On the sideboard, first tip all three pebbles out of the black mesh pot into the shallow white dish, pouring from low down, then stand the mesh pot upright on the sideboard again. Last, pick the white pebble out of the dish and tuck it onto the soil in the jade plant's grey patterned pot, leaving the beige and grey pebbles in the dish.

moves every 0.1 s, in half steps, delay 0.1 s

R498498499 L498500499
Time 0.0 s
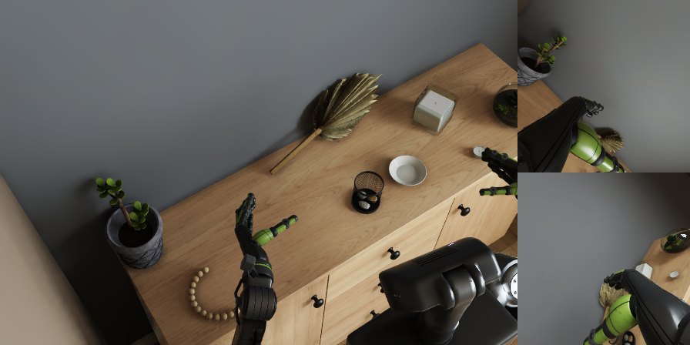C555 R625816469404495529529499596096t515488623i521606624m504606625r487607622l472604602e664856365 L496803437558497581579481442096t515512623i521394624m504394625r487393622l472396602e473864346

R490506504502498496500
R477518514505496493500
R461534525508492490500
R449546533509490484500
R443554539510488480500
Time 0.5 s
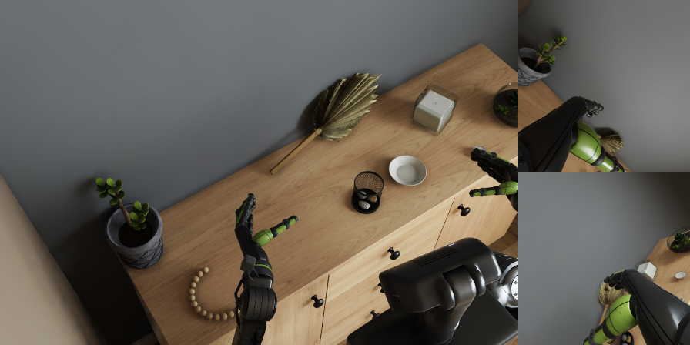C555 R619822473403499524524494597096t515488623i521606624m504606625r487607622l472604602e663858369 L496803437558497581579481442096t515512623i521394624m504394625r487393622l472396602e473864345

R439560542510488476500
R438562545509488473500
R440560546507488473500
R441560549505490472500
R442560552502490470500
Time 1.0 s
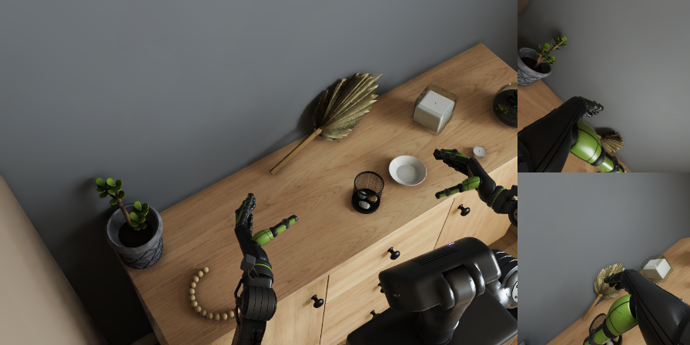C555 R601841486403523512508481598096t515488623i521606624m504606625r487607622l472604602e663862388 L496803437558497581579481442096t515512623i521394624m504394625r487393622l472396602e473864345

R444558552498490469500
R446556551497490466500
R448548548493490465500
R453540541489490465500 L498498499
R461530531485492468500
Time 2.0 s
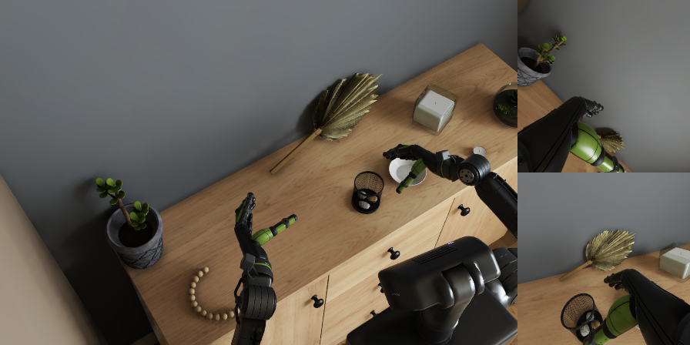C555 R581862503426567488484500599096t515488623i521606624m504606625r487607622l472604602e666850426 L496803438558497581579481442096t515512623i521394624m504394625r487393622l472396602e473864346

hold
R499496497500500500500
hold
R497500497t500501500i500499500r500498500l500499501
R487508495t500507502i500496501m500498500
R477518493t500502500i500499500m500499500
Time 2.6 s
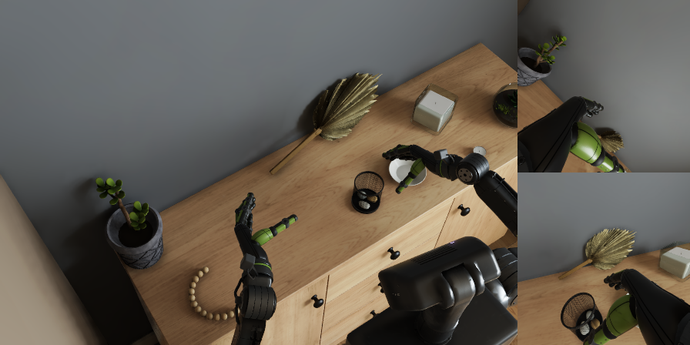C555 R580863502427567488484500599096t515490624i521604625m504606625r488605622l472603603e666850426 L496803438558497581579481442096t515512623i521394624m504394625r487393622l472396602e473864346

R469524491m500498500
R464528492i500501500
R466528492
R467528491t500499500
R467528491
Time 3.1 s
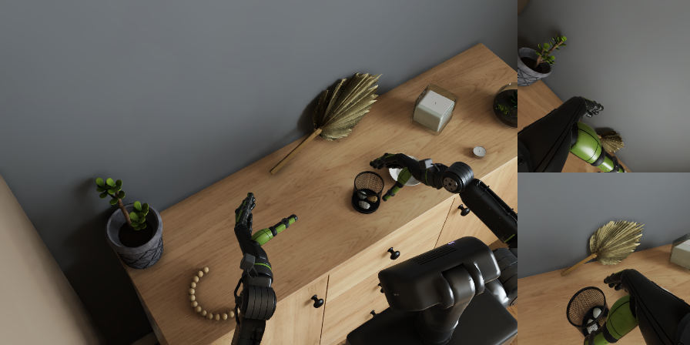C555 R572871501427567488484500599096t515490623i521604625m504604625r488605622l472603603e661855426 L496803438558497581579481442096t515512623i521394624m504394625r487393622l472396602e473864346

R467528491
R473524493
R480516496
R489508495
hold
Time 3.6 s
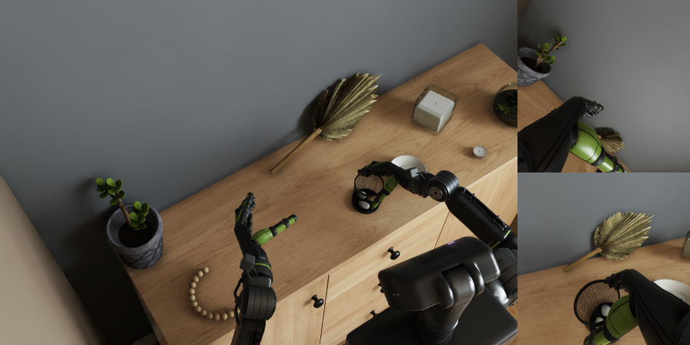C555 R564878499427567488484500599096t515490623i521604625m504604625r488605622l472603603e655860426 L496803438558497581579481442096t515512623i521394624m504394625r487393622l472396602e473864346

hold
R501496498
hold
hold
R501494498
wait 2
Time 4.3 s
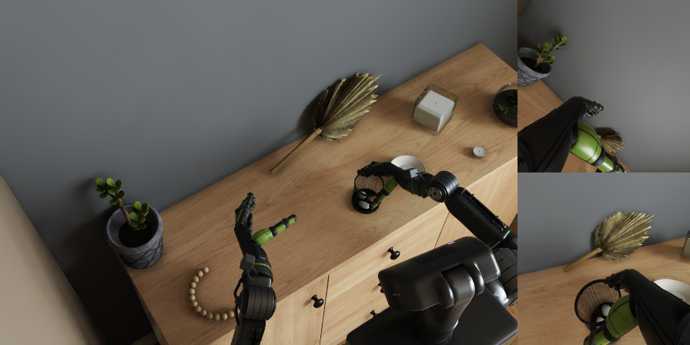C555 R564877499427567488484500599096t515490623i521604625m504604625r488605622l472603603e655860426 L496803438558497581579481442096t515512623i521394624m504394625r487393622l472396602e473864346

Rt500502501i500499501m500499500r500499500l500501500
Rt500509501i500495501m500495500r500495500l500498501
Rt500508501i500495501
Rt500501500i500498500m500495500r500495500l500496502
Ri500507498m500495500r500495500l500495502
Rm500495500r500495500l500495502
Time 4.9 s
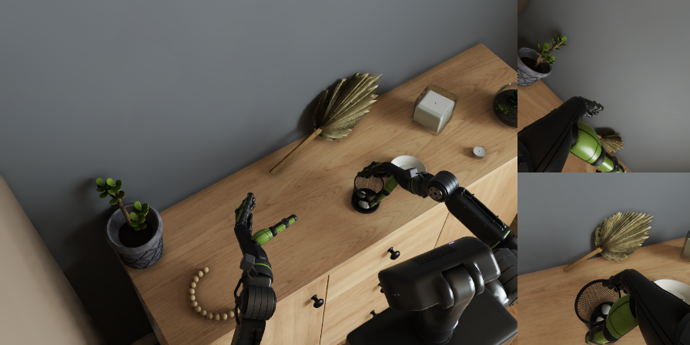C555 R564877499427567488484500599088t515494624i521596627m504599625r488599622l473598606e655860426 L496803438558497581579481442096t515512623i521394624m504394625r487393622l472396602e473864346

R500498496m500495500r500495500l500495502
Rm500495500r500495500l500494501
Rm500495500r500495500l499495501
Rm500495500r500495500l499497500
Rm500495500r500495500l499501499
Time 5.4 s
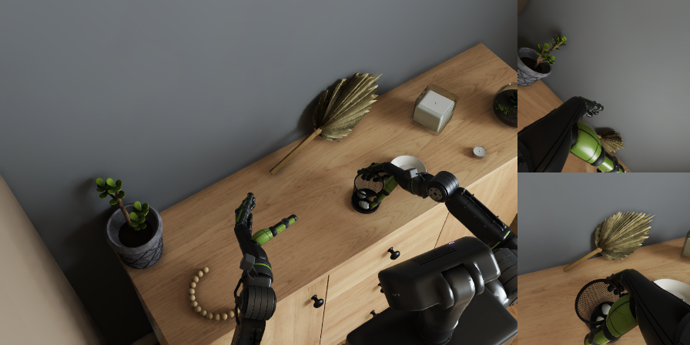C555 R564877499427567488484500599090t515493624i521604625m504591625r488591622l473584611e655860425 L496803438558497581579481442096t515512623i521394624m504394625r487393622l472396602e473864346

Rm500495500r500495500l499503498
Rt500511502i500495501m500498500r500503500l499511497
Rt501527502i500487503m500495499
Rt501542500i499480504m500491499
Rt502538498i500485502m500486498
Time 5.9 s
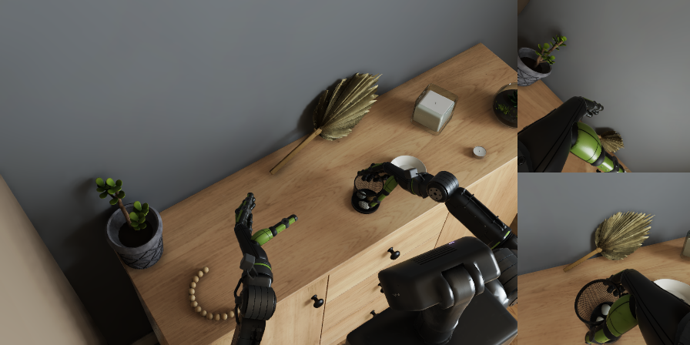C555 R564877499427567488484500599079t515499625i521596627m504589625r488591622l472591608e655860425 L496803438558497581579481442096t515512623i521394624m504394625r487393622l472396602e473864346

Rt501538498i500486502m500485498
Rr500499500
Rm500484498
hold
R500484500
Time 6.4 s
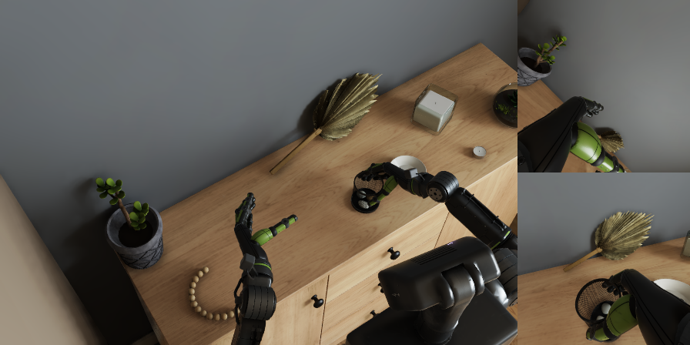C555 R564877499427567488484500599076t515501626i521594628m504590625r488591622l472593608e655860425 L496803438558497581579481442096t515512623i521394624m504394625r487393622l472396602e473864346

R501466498
R506452502502498494500
R516446509504496486500
R524446516505492478500
R530454521505490472500
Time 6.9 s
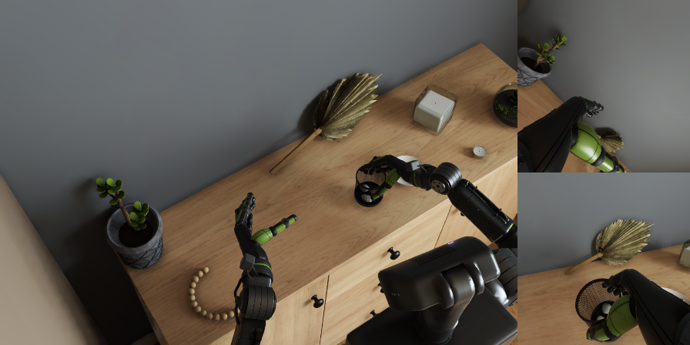C555 R567867501432572488482500598076t515501625i521594628m504590625r488591622l472593608e657854433 L496803438558497581579481442096t515512623i521394624m504394625r487393622l472396602e473864346

R534462523507490468500
R536468524508490466500
R536472524506488466500
R534476523506488466500
R534480523508490466500
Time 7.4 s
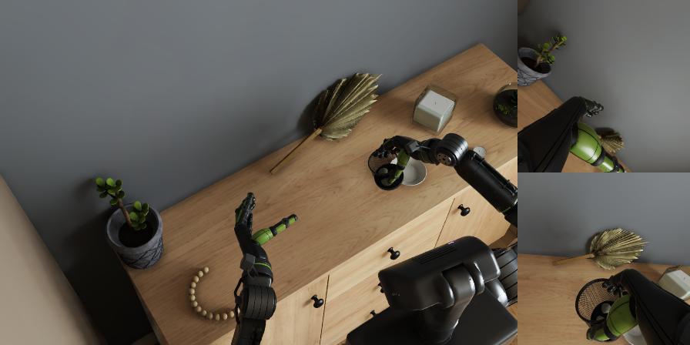C555 R577859508459590486472502596076t515501625i521594628m504590625r488591622l472593608e659840445 L496803438558497581579481442096t515512623i521394624m504394625r487393622l472396602e473864346

R535484521508490466500
R535490521508488466500
R536494524508488466500
R534498523508490466500
R534502523508490466500
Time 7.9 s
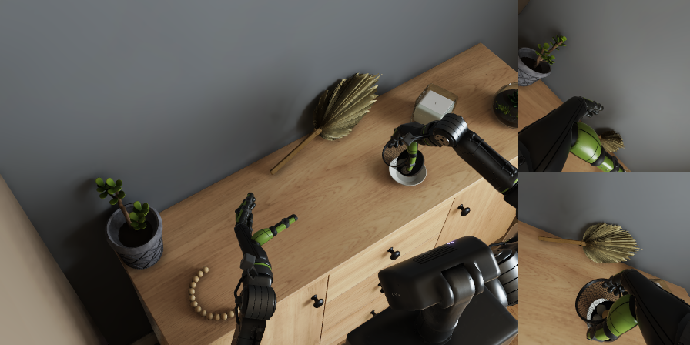C555 R589858515491599489463507593076t515501625i521594628m504590625r488591622l472593608e657833451 L496803438558497581579481442096t515512623i521394624m504394625r487393622l472396602e473864346

R535508521508490466500
R535512521507490468500
R534516523507488468500
R533520525508488466500
R532526522508490466500
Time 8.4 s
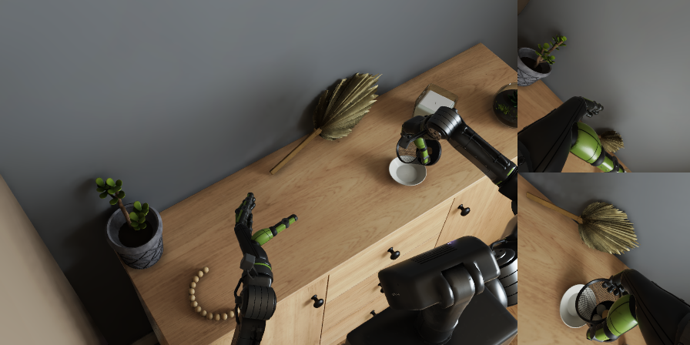C555 R600862522523597496457514589076t515501625i521594628m504590625r488591622l472593608e654830454 L496803438558497581579481442096t515512623i521394624m504394625r487393622l472396602e473864346

R532530522508490466500
R532532522507490468500
R528532520508490471500
R522526514506492476500
R518520510504494484500
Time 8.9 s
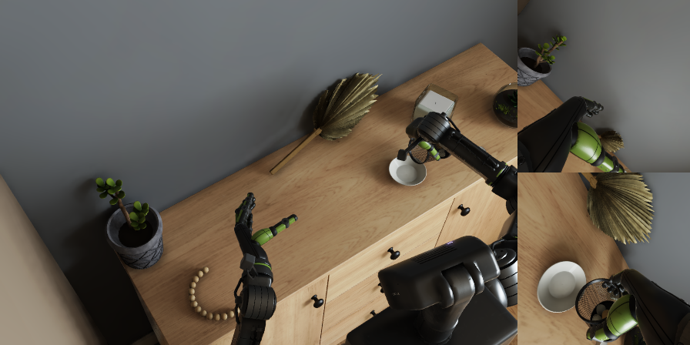C555 R610871529551586505454522586076t515501625i521594628m504590625r488591622l472593608e652832455 L496803438558497581579481442096t515512623i521394624m504394625r487393622l472396602e473864346

R508510506504496491500
hold
R499496497
hold
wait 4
R500498496
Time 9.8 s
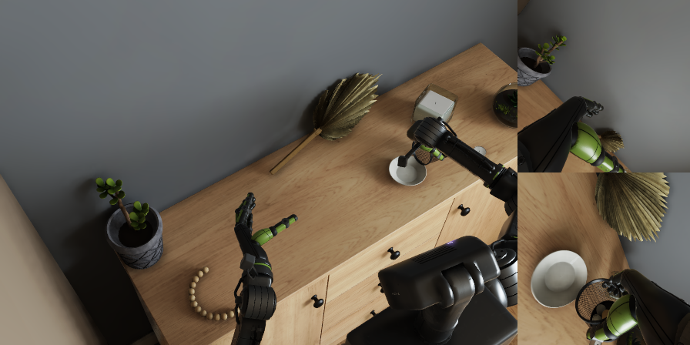C555 R612873530556583507453524585076t515501625i521594628m504590625r488591622l472593608e652832455 L496803438558497581579481442096t515512623i521394624m504394625r487393622l472396602e473864346

hold
R499496497
hold
R499494497501500498500
R498486495502500494500t502535498i499489501m501484499
R496482494506500492500
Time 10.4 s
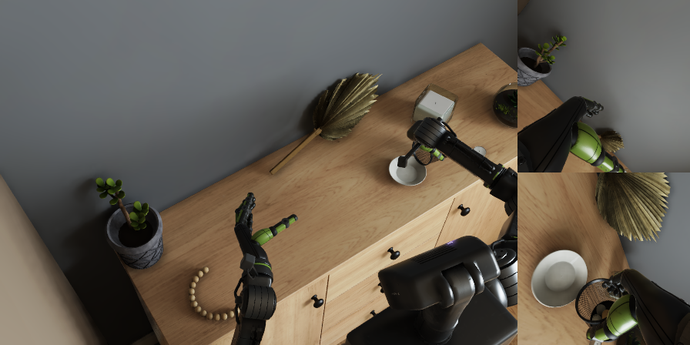C555 R612873530557582508454524585076t515501626i520593628m504590625r488591622l472593608e651832455 L496803438558497581579481442096t515512623i521394624m504394625r487393622l472396602e473864346

R496488494507498488500
R497498492506498485500
R497506492505498487500
R496510494507498488500
R494508493510500482500t499534497i500490501m500482498
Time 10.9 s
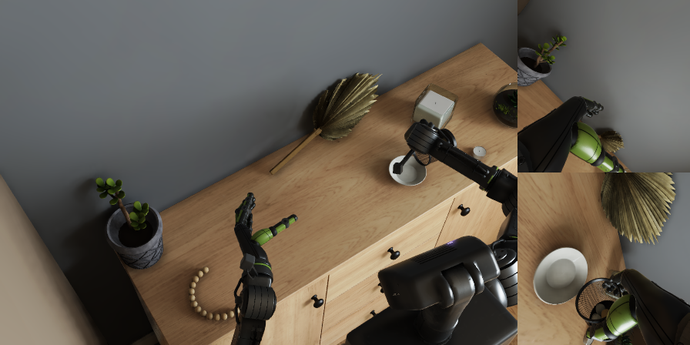C555 R611873529566574514455524586075t516502626i520593627m505591626r488591622l472593608e650833455 L496803438558497581579481442096t515512623i521394624m504394625r487393622l472396602e473864346

R490502492511500479500
R488498493511500479500
R490498492510500480500
R492498492509500484500
R493498495506500485500
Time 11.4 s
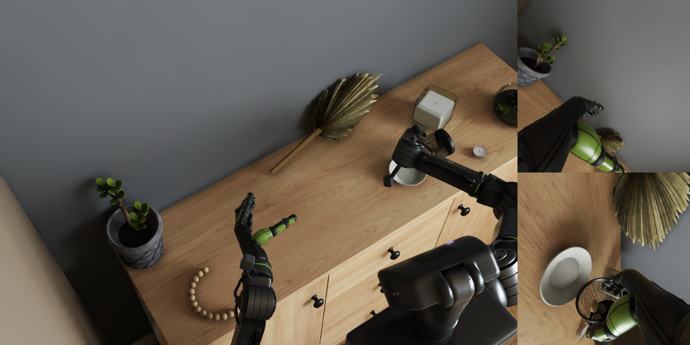C555 R609873528578559520460524588074t516502626i520593627m505591626r488591622l472593608e645836456 L496803438558497581579481442096t515512623i521394624m504394625r487393622l472396602e473864346

R493498495506500485500
R492500494507500488500
R493500495507500488500
R493498495507500488500
R494498493505500487500
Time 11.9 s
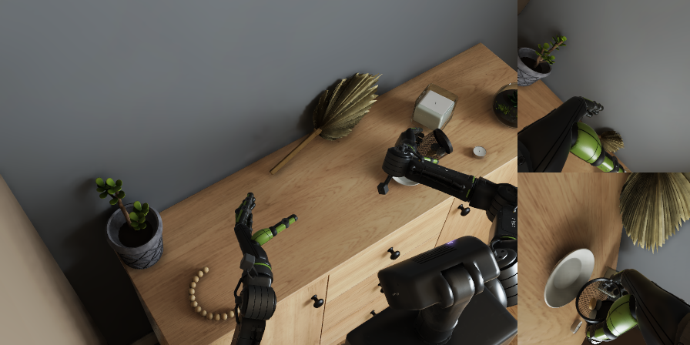C555 R608873528585548523463523590074t516502626i520593627m505591626r488591622l472593608e641838457 L496803438558497581579481442096t515512623i521394624m504394625r487393622l472396602e473864346

R494500493505500487500t498533497i501490501
R493500495507500488500
R493498495507500488500
R493496495505500487500
R493496495505500487500
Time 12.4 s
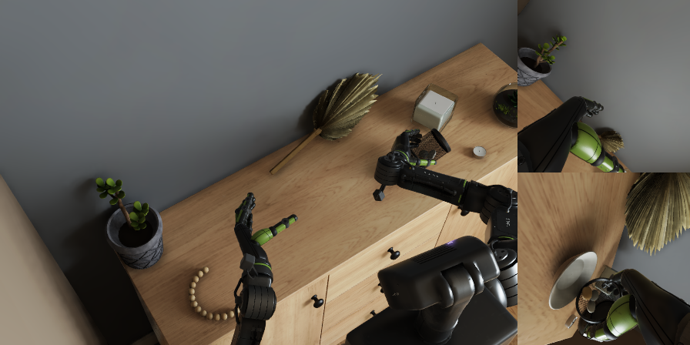C555 R606873527590536525465523591074t515502625i521592627m505591626r488591622l472593608e637840458 L496803438558497581579481442096t515512623i521394624m504394625r487393622l472396602e473864346

R494498493506500490500
R496498494506500490500
R497498497504500491500
R497496497502500494500
hold
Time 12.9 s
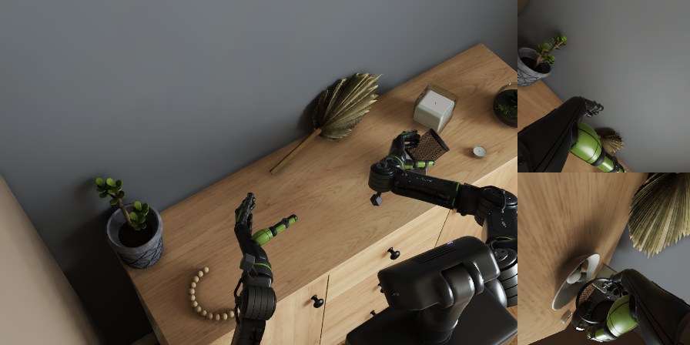C555 R605873526593527526467522592074t515502625i521592627m505591626r488591622l472593608e635841458 L496803438558497581579481442096t515512623i521394624m504394625r487393622l472396602e473864346

R499496497501500498500
hold
hold
R501498498499500502500
R504494500497500507500
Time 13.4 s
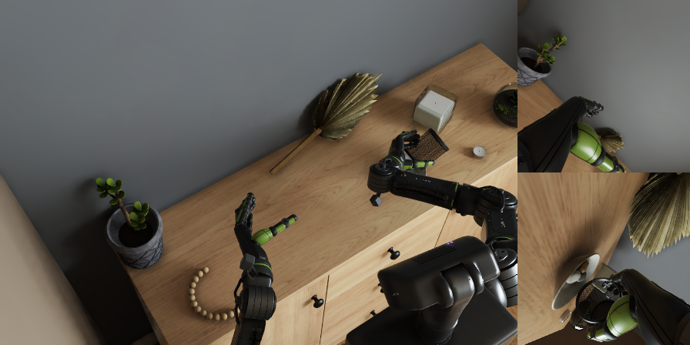C555 R605873526593527527467522592074t515502625i521592627m505591626r488591622l472593608e635841458 L496803438558497581579481442096t515512623i521394624m504394625r487393622l472396602e473864346

R506490500494500515500
R510484502489500521500
R512480503487500527500t501533498i500491502
R508480501487502531500
R501482498488502534500e526480500
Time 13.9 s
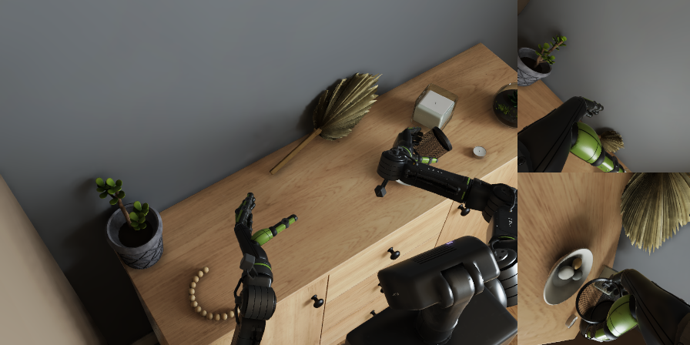C555 R607871527586546523463523590075t515502625i521594627m505591626r488591622l472593608e640839457 L496803438558497581579481442096t515512623i521394624m504394625r487393622l472396602e473864346

R492478492490504535500
R485474489490506535500m499484499
R480476485492506536500
R475478481492508536500
R474480480492508536500
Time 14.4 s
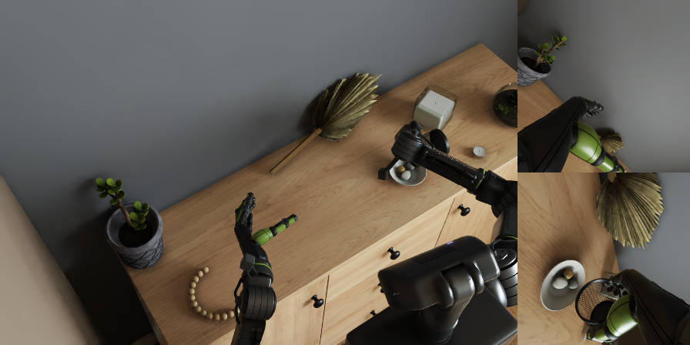C555 R602867524564576513460518590076t515501625i521595627m504590626r488591622l472593608e645835457 L496803438558497581579481442096t515512623i521394624m504394625r487393622l472396602e473864346

R472482480494508534500
R472484480494508534500
R472484478494508536500
R472486478494510536500
R472488478492510534500
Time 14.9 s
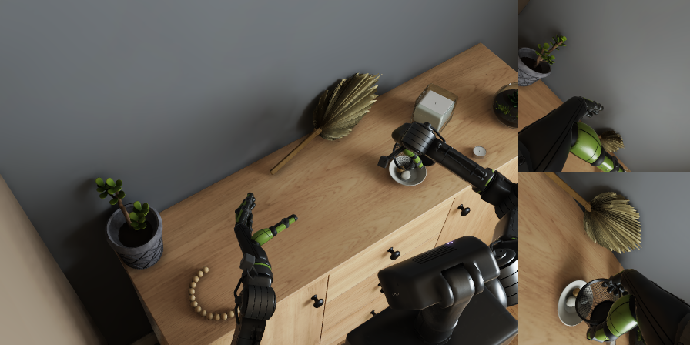C555 R593864518534594503463510592076t515501625i521595627m504590626r488591622l472593608e647837455 L496803438558497581579481442096t515512623i521394624m504394625r487393622l472396602e473864346

R472490480492508534500
R470492479494508536500
R471494477494508536500
R472496478492508536500
R472496478492508536500t502534498
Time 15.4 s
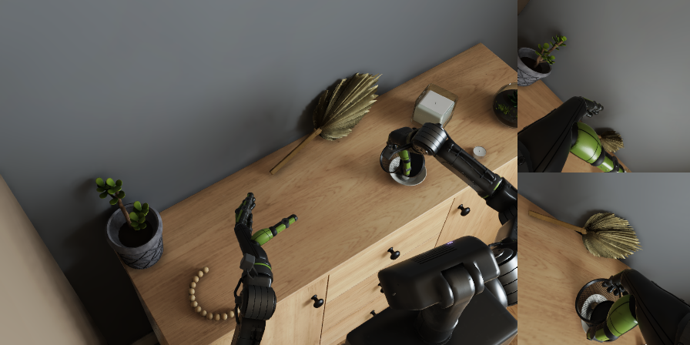C555 R584863513501600495468505594076t515501625i521595627m504590626r488591622l472593608e650841451 L496803438558497581579481442096t515512623i521394624m504394625r487393622l472396602e473864346

R472498478494508534500
R472500478494508534500e514520476
R472502478494510536500
R472504478494510536500
R473506476492508536500
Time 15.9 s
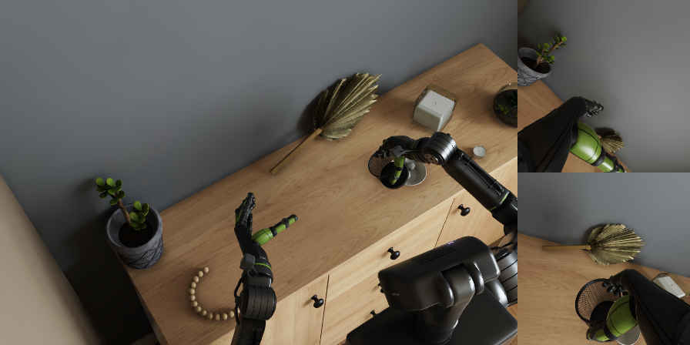C555 R575864507466594491475501597076t515501625i521595627m504590626r488591622l472593608e653848443 L496803438558497581579481442096t515512623i521394624m504394625r487393622l472396602e473864346

R473506476494508534500
R471508475494508534500
R471512475492508534500
R474516478493508532500
R481526483496506524500
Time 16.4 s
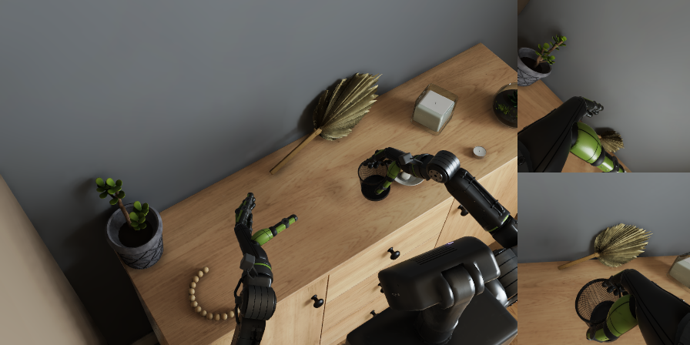C555 R567866501440579489482500598076t515501625i521595627m504590626r488591622l472593608e653856434 L496803438558497581579481442096t515512623i521394624m504394625r487393622l472396602e473864346

R486534486497504518500
R491536490498502510500
R497532497
R501522498
R501512498
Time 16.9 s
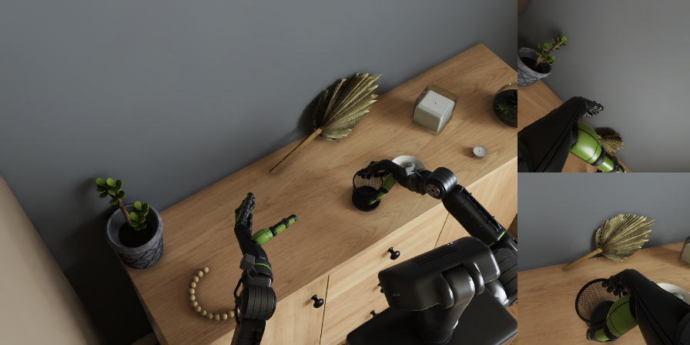C555 R564876499431571489484500599076t515501625i521595627m504590626r488591622l472593608e651863425 L496803438558497581579481442096t515512623i521394624m504394625r487393622l472396602e473864346

hold
hold
R499500497t502526500i499491501m500488499
Rt501509501i500497501m500496500
Rt500499500i500501500m500501500r500501500
Rt499498500i501502500m500504500r500504500l500503499
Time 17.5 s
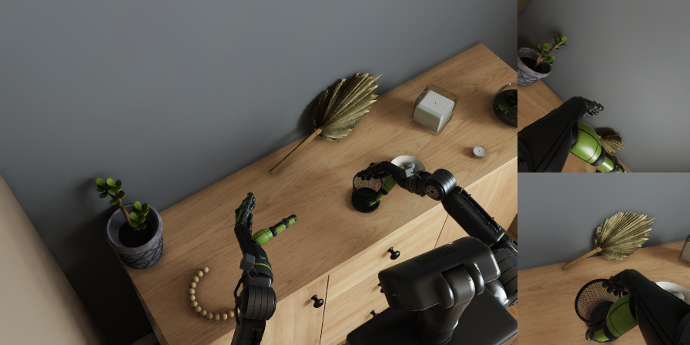C555 R564877499431571489484500599078t516499625i521595627m504589626r488591622l472593608e651863425 L496803438558497581579481442096t515512623i521394624m504394625r487393622l472396602e473864346

Rt499497500m500506500r500506500l500505498
Rt499494499i500505498m500514499r500510500l500508496
Rt500493498i500508497m500512499r500509500l500508496
Rm500508499r500507500
Ri500505499r500504500
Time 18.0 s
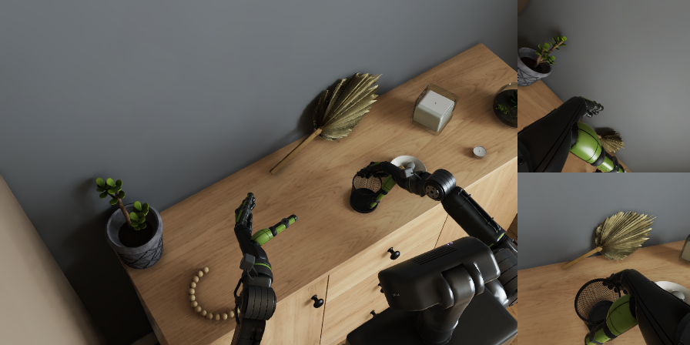C555 R564877499431571489484500599096t515491624i521602625m504603625r488602622l472600604e650863425 L496803438558497581579481442096t515512623i521394624m504394625r487393622l472396602e473864346

Rt500499500i500500501
Ri500499501
hold
hold
hold
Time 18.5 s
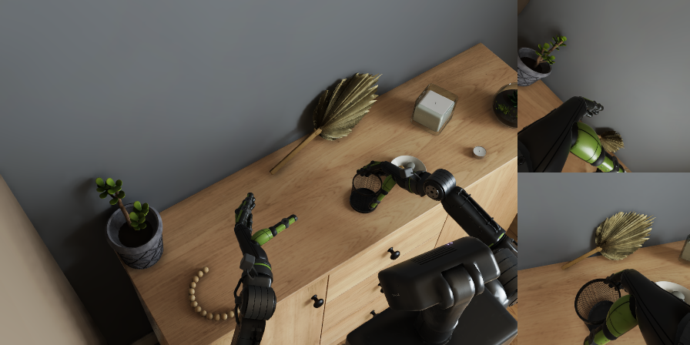C555 R564877499431571489484500599096t515490623i521603625m504604625r488605622l472603603e650863425 L496803438558497581579481442096t515512623i521394624m504394625r487393622l472396602e473864346

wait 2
R502496496
R505494498
R513484499
R522474500
R529462503
R534456506
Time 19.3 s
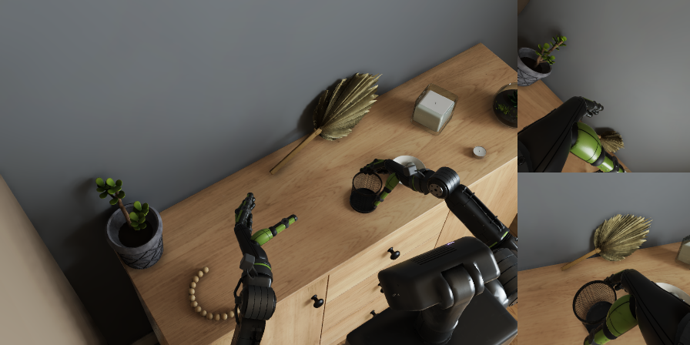C555 R567873500431571489484500599096t515490624i521603625m504604625r488605622l472603603e654860426 L496803438558497581579481442096t515512623i521394624m504394625r487393622l472396602e473864346

R537450509
R534446512
R530442517
R526440520
R521450517
